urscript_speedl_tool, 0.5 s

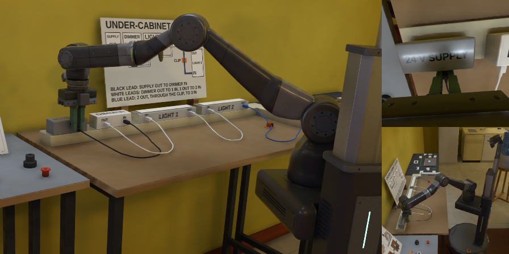R -324 424 1509, 1 100 0, 74 0 68, 11. Base. Camera 487, 2 25 97, 100 -8 0

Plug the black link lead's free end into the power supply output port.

speedl(in_tool([0.009, -0.001, 0.000, 0.00, 0.00, 0.00]), a=5)
rq_move(255)
set_base([0.000, 0.000, 0.000])
